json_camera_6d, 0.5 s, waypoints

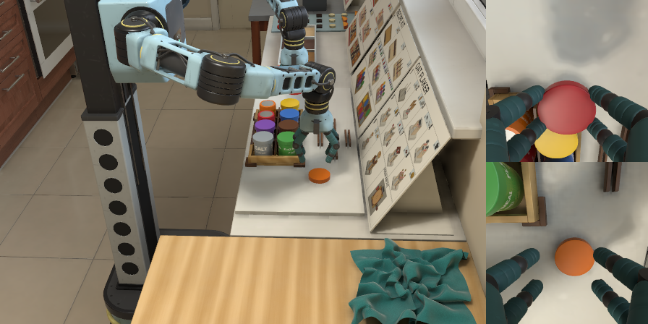R 191 -21 1562, 5 84 55, 99 2 -11, 51, tips 18 -34 131, 19 33 131, -19 34 131, -19 -34 131. L 161 -233 1847, 6 84 54, 99 0 -12, 41, tips 19 28 131, 19 -29 131, -19 -28 131, -19 28 131. Base. Camera 1673, -5 -84 -54
{"right": {"position": [0.191, -0.021, 1.562], "rotation": [0.106, -0.547, 0.830, 0.993, 0.020, -0.114], "gripper": 0.051, "thumb": [0.018, -0.034, 0.131], "index": [0.019, 0.033, 0.131], "middle": [-0.019, 0.034, 0.131], "ring": [-0.019, -0.034, 0.131]}, "left": {"position": [0.161, -0.233, 1.847], "rotation": [0.100, -0.545, 0.833, 0.993, 0.003, -0.118], "gripper": 0.041, "thumb": [0.019, 0.028, 0.131], "index": [0.019, -0.029, 0.131], "middle": [-0.019, -0.028, 0.131], "ring": [-0.019, 0.028, 0.131]}, "base": [0.000, 0.000, 0.000]}

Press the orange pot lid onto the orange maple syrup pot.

{"right": {"position": [0.201, 0.002, 1.562], "rotation": [0.106, -0.544, 0.832, 0.993, 0.011, -0.119], "gripper": 0.051, "thumb": [0.018, -0.034, 0.131], "index": [0.019, 0.033, 0.131], "middle": [-0.019, 0.034, 0.131], "ring": [-0.019, -0.034, 0.131]}, "left": {"position": [0.078, -0.181, 1.757], "rotation": [0.102, -0.540, 0.835, 0.993, 0.010, -0.115], "gripper": 0.026, "thumb": [0.019, 0.014, 0.127], "index": [0.019, -0.007, 0.124], "middle": [-0.019, -0.007, 0.124], "ring": [-0.019, 0.007, 0.124]}, "base": [0.000, 0.000, 0.000]}
